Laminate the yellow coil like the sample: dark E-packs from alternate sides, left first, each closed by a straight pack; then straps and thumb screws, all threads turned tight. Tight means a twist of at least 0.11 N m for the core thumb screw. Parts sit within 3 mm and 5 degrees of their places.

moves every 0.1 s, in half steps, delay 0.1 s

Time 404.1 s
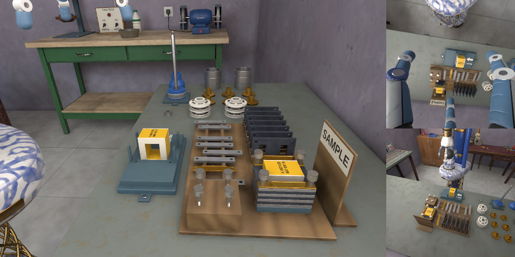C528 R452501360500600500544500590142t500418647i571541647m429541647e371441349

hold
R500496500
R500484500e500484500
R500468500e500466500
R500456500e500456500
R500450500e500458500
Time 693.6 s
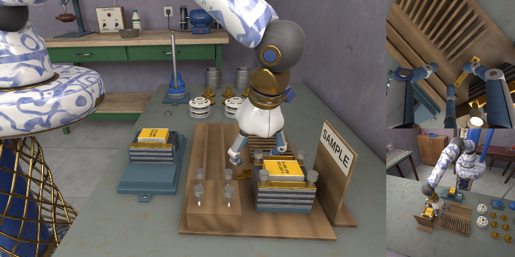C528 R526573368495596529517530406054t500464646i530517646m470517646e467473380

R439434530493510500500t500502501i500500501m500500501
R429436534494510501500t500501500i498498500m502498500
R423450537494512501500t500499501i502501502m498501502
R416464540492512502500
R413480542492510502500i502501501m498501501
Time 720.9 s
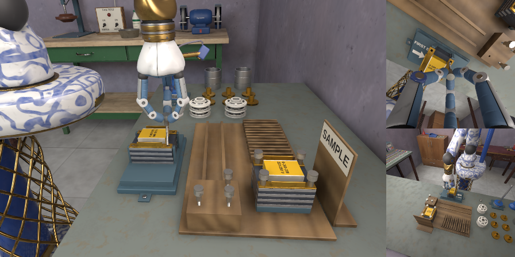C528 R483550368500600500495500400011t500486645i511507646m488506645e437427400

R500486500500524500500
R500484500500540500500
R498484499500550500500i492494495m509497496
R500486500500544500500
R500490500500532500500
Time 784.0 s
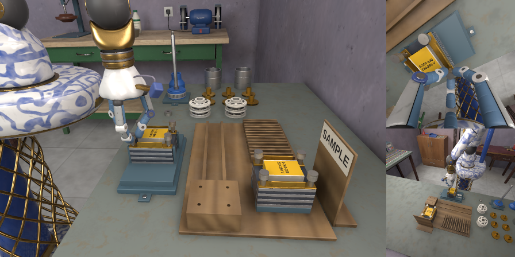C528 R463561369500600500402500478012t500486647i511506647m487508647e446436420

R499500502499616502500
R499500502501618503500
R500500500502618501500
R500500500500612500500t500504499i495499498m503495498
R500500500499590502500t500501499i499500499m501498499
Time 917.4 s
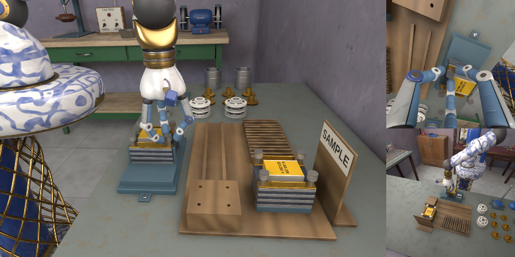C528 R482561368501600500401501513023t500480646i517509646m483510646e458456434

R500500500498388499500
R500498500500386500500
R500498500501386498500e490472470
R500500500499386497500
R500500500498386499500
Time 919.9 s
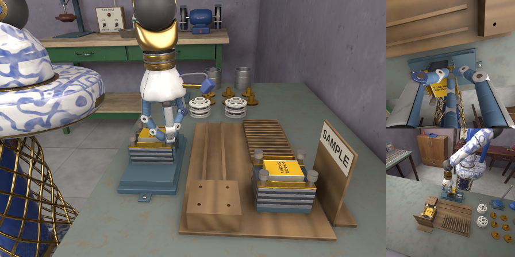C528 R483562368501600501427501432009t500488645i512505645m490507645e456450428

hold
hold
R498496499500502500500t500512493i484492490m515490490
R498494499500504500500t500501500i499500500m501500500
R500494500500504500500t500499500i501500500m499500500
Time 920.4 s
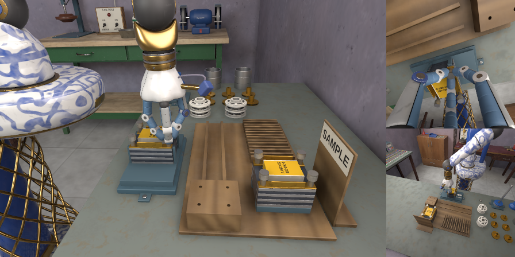C528 R482562368501600501421501439010t500487646i512505645m490507645e457451428

Rt500499500i501501500m499501500
R501498498500480500500t500499499i501501499m499501499
R500498500500454500500t500498499i501501499m498501499
R500498500498426499500t500498499i502502499m498501499e494484487
R498500499498406499500i501501500
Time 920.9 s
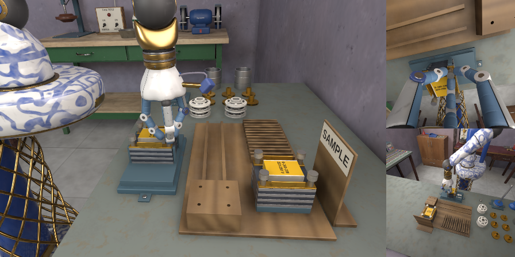C528 R483561368501600501431501428015t500485646i514507645m487509646e456449427

R500502500500398500500t500498501i501501501m498501501
R500500500500398500500t500498501i501501501m497501501
R500498500501414498500t500498501i501502501e489482476
R500498500501440498500t500501501i499500501m500499501
R500500500500468500500t500504501i497499501m503498501
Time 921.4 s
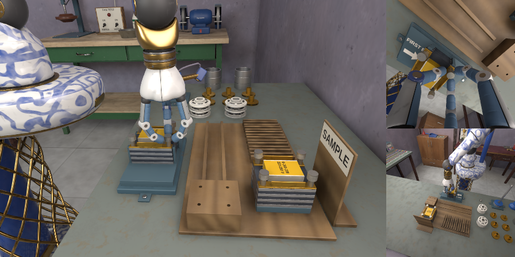C528 R483561368501600501512501401021t500482646i516508646m484510646e453443420

R500502500
Rt500506500i495498500m504497500
R500502500500502500500t500503500i497499500
R498504499500504500500t500508496i490494495m510494495
Rt500517490i479487485m521488485
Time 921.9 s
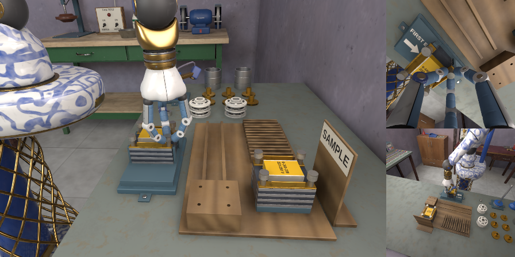C528 R483561368500600501526501403013t500486647i513508647m487508647e453443419

R500502500500504500500t500523485i471483477m528484478
R500502500500506500500i472484478
Rt500523485i471483476m528483477
Rt500523485i470483476
Rm528483477
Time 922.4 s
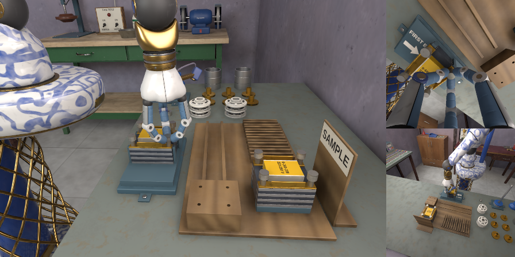C528 R482562368500600501523501403009t500488645i511506646m489507645e453443419

hold
R500500500500504500500
R500500500500528500500
R501500498500550500500
R501500498499560502500
R501500498499558502500
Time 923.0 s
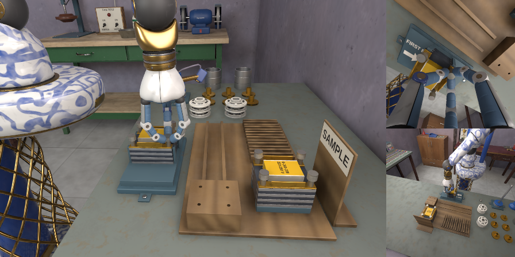C528 R482562368500600501491501400009t500488646i512506646m490507645e454445422

R500500500500538500500
hold
hold
R499500497500522500500i469485475m527481477e505510510
R499500497500544500500
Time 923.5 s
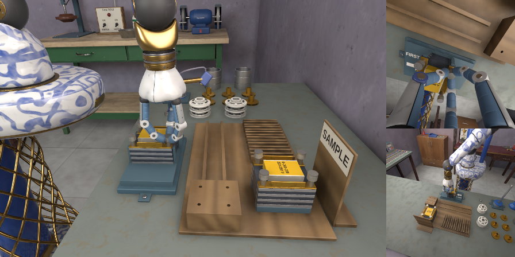C528 R482562368501600501473501404009t500488646i512505646m490508645e455446423

R501500498500552500500
R501500498500550500500
R501498498500530500500
hold
R499500497500502500500
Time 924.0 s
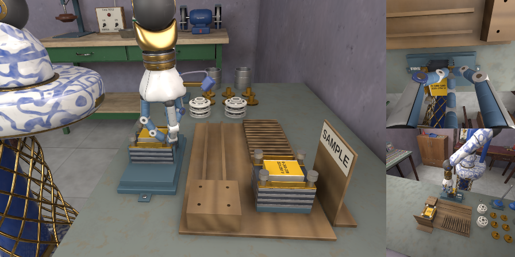C528 R483562368501600500440501420009t500488646i512505646m490507645e456449426

Ri468486476m526481478
R499498497499502502500
R499498497499518502500
R499500497500534500500
R499500497500540500500e507514511
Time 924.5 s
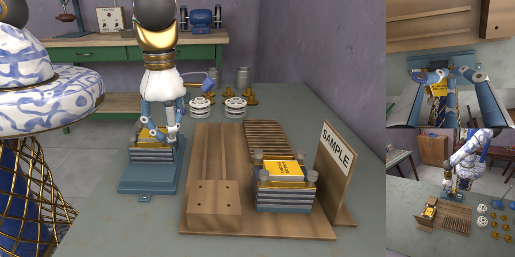C528 R483562368501600500432501427009t500488646i512505646m490507645e456449427

R499498497502538501500
R499498497500524500500
Rt501524485i468487475m526480478
R498498499500502500500
hold
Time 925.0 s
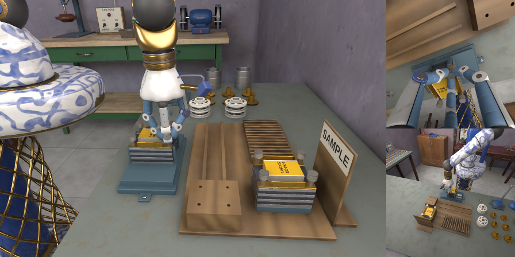C528 R483562368501600500418501443009t500488646i512505646m490507645e457451429

Rt501518490i475489483m520485485
R499496497500502500500t500506497i490496496m507494496
R499494497500504500500t500499500i501500500m499500500
R499496497500506500500t500499500i501501500m499501500
R498496499500502500500t500499499i501501499m499501499
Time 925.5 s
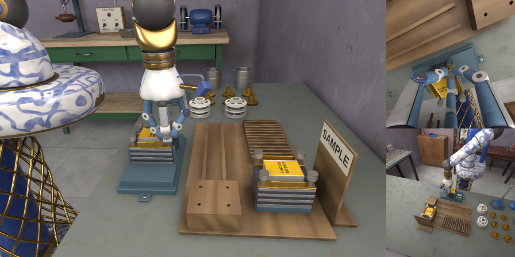C528 R482561368501600501416501446013t500485647i514506646m488508646e457451429

R500498500500480500500t500499499i501502499m499501499
R500500500500454500500t500497499i503502499m497502499
R500500500498422499500i503502500e493484484
R500498500498398499500m498501500
R498500499500388500500i501501501m498500501
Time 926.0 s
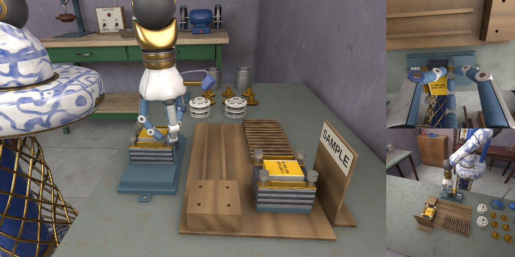C528 R482561368501600500447501415020t500482646i516508645m486510645e456449427

R500500500500390500500t500499501i501501501m498500501
R500498500500410500500t500498501i501502501m498500501e490482478
R499498502500438500500t500501501i498500501m500499501
R500500500500468500500t500504500i496499500m503498500
R500502500t500505500i495498500m504498500
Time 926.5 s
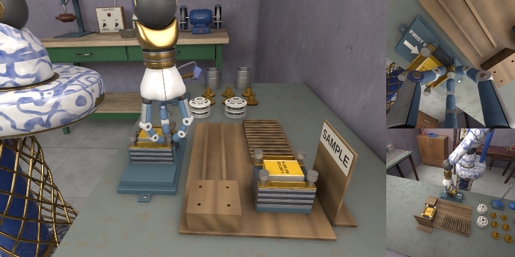C528 R482561368500600500525500403022t500481647i517509647m484510647e453443420

R500502500t500505500i495497500m504497500
R500502500t500505500i495497500m504498500
R500502500500504500500t500501500i499499499m502499500
Rt500509495i487493492m511493493
R500502500500504500500t500518489i476486483m522487484
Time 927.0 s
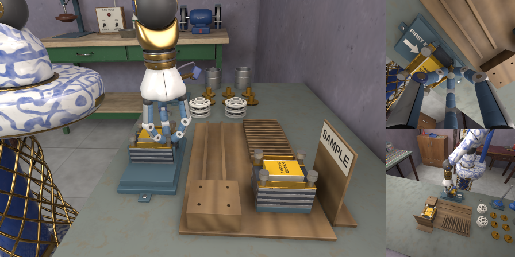C528 R482561368500600501525500403013t500486647i513508647m488507647e453443419

R500502500500504500500t500523485i471483476m528484477
R500500500500504500500t500517490i477487484m521488485
Rt500516491i478487485m520488486
hold
hold
R498500499500526500500
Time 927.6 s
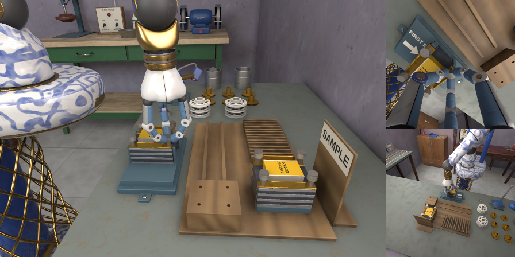C528 R482562368500600501522501403009t500488645i511507646m489507645e453443419

R498500499500554500500
R500500500500564500500
R501500498500558500500i476490484m518487487e508516521
R501500498500534500500t500517490i473490483m518484486
R501500498500512500500t500520488i470490479m520482483
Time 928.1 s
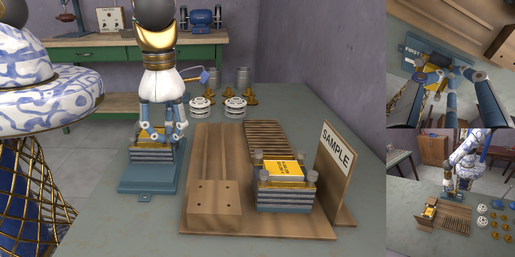C528 R482562368501600501478501403010t500487646i514504646m492508645e455446423

Rt500522486i467488476m522481480
Rt500524485i466488475m523480479
R503500499500504500500
R501500498500522500500
R501498498500542500500
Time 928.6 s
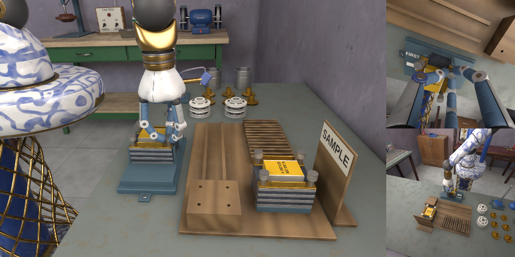C528 R482562368501600501474501404009t500488645i513504646m492508645e455446424

R501498498499552502500
R501500498499548502500t501523485i465489475m522479479
R501500498500530500500
hold
R501498498500502500500
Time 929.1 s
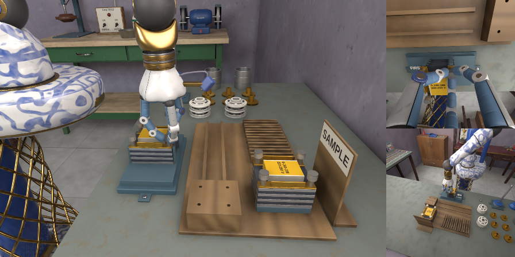C528 R482562368501600501440501420009t500488645i513504646m492508645e456448426

Rt501523485i465490475m522478479
hold
R501500498500504500500
R499500497500518500500t501523485i465491474m521477479e505510508
R499498497500534500500
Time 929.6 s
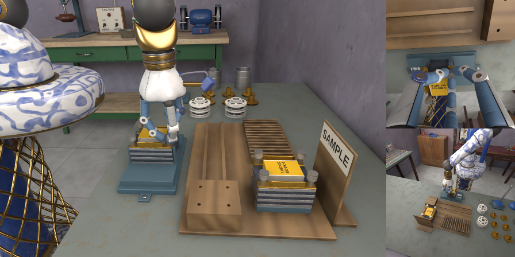C528 R482562368501600500438501421009t500488645i513504646m491508645e456449426

R501498498500540500500
R499498497500538500500t501523485i465491475m521477479
R499498497500524500500t501523486m521476479
Rt501523485i464492474
Rt501523485
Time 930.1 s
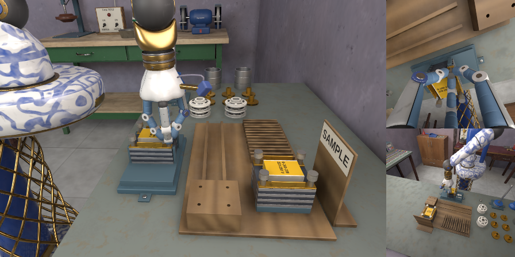C528 R482562368501600500418501443009t500488645i513505646m491507645e457451429

Rt502523485
R499498497499502502500t501518489i472490481m519484484
R499496497499504502500t500506497i489498495m506493496
R499494497500504500500t500499500i500501500m499500500
R499494497500506500500t500499500i501501500m499500500
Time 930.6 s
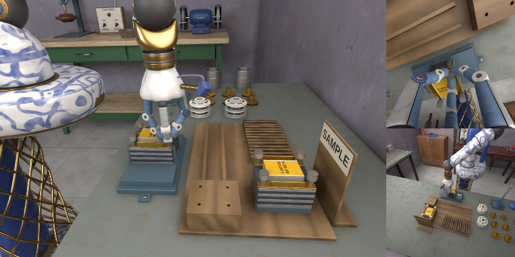C528 R482562368501600500417501445011t500487646i514504646m491508645e457451429

R499496497500502500500t500499500i501501500m498500500
R500498500500480500500t500499499i502501499m499500499
R500500500500454500500t500498499i503502500m497501499
R500500500500424500500t500498499i502502500e494484482
R500500500501398498500m498501500
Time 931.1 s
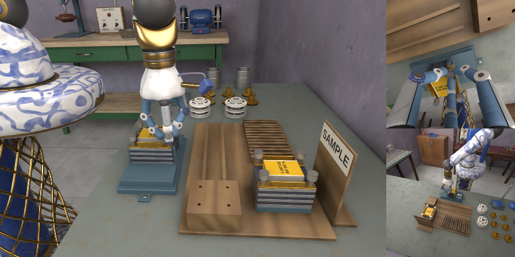C528 R482561368501600500426501433016t500483646i516506646m488509645e456450428

R500500500501386498500t500499500i501502500m498501501
R500498500500388500500t500498501i501502500m497500501e487476471
R500498500498410499500i501502500
R500500500498438499500t500500501i498500500m500499501
R500500500500468500500t500504501i496499501m502498501
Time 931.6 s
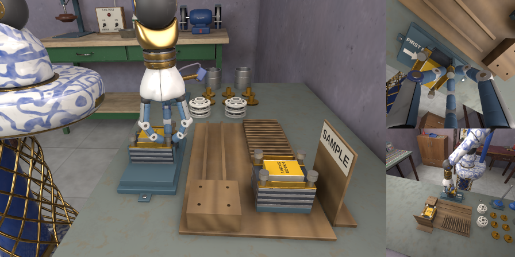C528 R482561368500600500512500401022t500481646i518509646m484510646e453443420

R500502500m503498501
Rt500505500i496498500m504497500
R500502500t500505500i495497500m505497500
R500502500500504500500t500506497i492496496m507496496
Rt500515492i480489488m518489488
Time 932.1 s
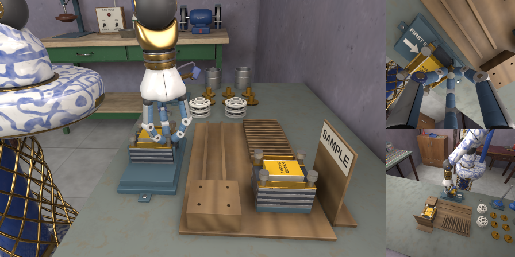C528 R482561368500600500526500403014t500486647i514507647m487507647e453443419

R500502500500504500500t500523485i471484477m528484477
R500502500500506500500t500523485i471483476m528484477
Rt500523485i470483475m528483476
hold
hold
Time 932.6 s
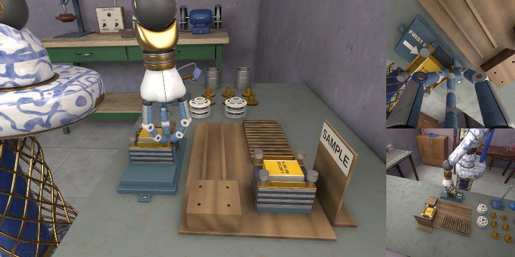C528 R482562368500600501522500403009t500488645i512506646m490507645e453443419

R501500498500526500500e506508513
R501500498500554500500
R500498500500562500500
R501498498500560500500i468487476m526481478
R501498498500538500500
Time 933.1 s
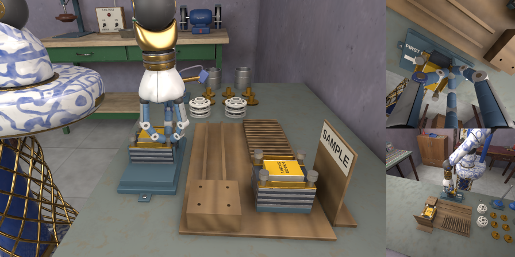C528 R482562368501600501486501401009t500488645i514503646m492509645e454445422

Ri466490475m524479478
R501498498500502500500
Ri465491475m523478478
R501498498500504500500
R501498498500522500500i465492475m522477478
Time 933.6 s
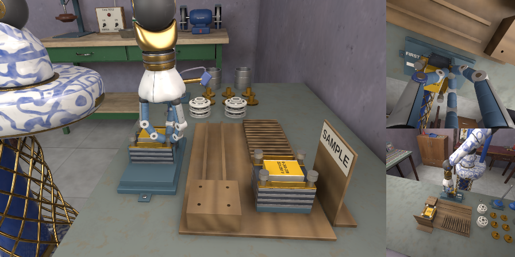C528 R482562368501600501475501403009t500488645i514502646m492509645e455446423

R501498498500542500500e506514518
R501498498499550502500t501523486i464493475m521476479
R501498498499548502500
R500498496500532500500t501523486i463495475m519473479
Rt501523486m520471478
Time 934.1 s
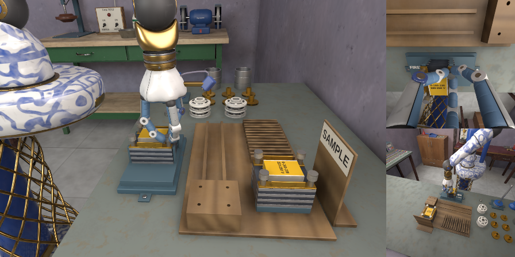C528 R483562368501600501441501419009t500488645i512501645m493511645e456449427

Rt501523485i465498476m519471477
hold
Rt501518489i472496482m518477482
R498496499500502500500t500506497i491498496m506492496
R498494499500504500500t500499500i501500500m499500500
R498494499500506500500t500499500i501501500m499500500
R498496499500502500500t500499500i501502500m498500500
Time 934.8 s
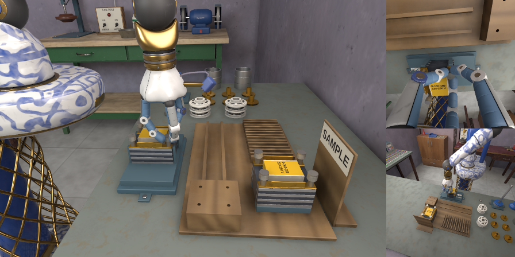C528 R483561368501600501438501422012t500486646i514500646m492512646e456449427

R498498499500480500500t500499499i501502499m498501499
R498498499500458500500t500497499i503503499m496502499
R500498500498440499500t500497499i503503500m497502500
R499500502498430499500i502502500e492484486
R499500502500428500500t500499500i501502501m498500501
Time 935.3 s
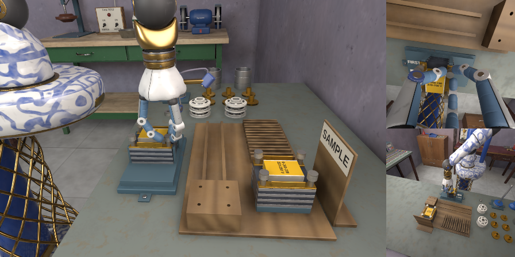C528 R482561368501600500468500405019t500482645i517503645m489513645e455446424

R500498500500428500500t500499501i500504501m496498501
R501500498501436498500i500505501m496497501
R500500500501448498500t500500501i497504501m498495501e495492485
R500500500500470500500t500504501i496501501m501496501
Rm503497501
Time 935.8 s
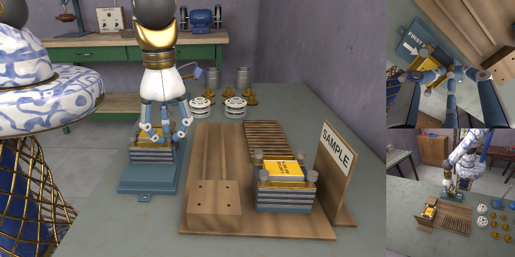C528 R482561368501600501525500403021t500481646i516508646m485510646e453443420

R500502500t500505500i496498500m504497500
R500504500500502500500t500504498i495497497m506497497
R501502498500504500500t500511495i486492492m514492492
R501502494500504500500t500516491i479488486m520489486
R501500494500504500500t500517491i478488486m521488486
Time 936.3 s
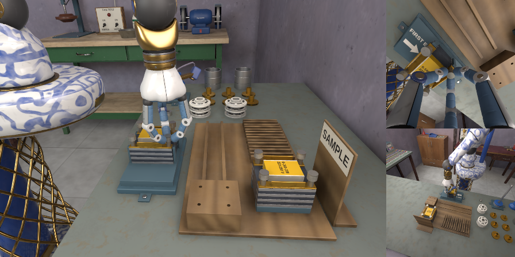C528 R482562368500600501525501403011t500486646i512506646m489506646e454443419

R501500491498504499500t500519489i477488484m522488484
R503500492498504499500
Rm521488485
hold
hold
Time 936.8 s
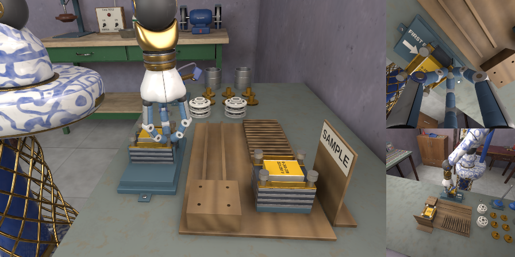C528 R482562367500600501523501403010t500486646i512505645m490505645e454444419

R500500493498528499500
R500500493500554500500
R499500494499564502500i475491484
R499500494497560501500
R500500493498538499500m517485486
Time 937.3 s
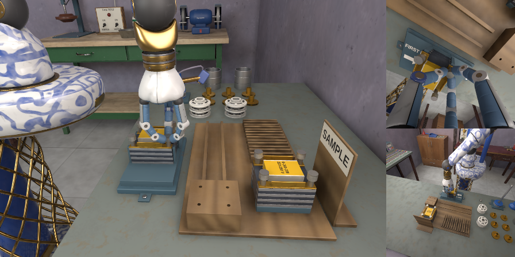C528 R482562368500600501481501402010t500486646i513502645m492507645e455446422

hold
R500498493i473495484m516484486
hold
R500498493499506502500m515483487
R500498493499524502500e507510511
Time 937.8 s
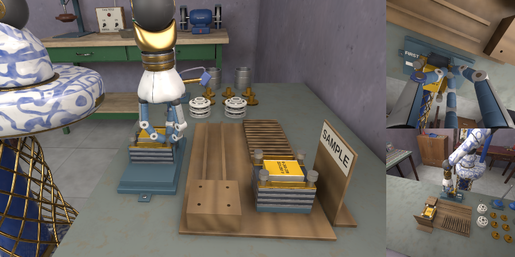C528 R482562367501600501475501403010t500485646i513502645m492507645e455446422

R497498493500542500500i473497485
R497498493498552499500
R497498493497552501500t501520489i472499485m513482487
R497498493499534502500t501520489i471500485m511481488
Rt501519489i471502485m509480488
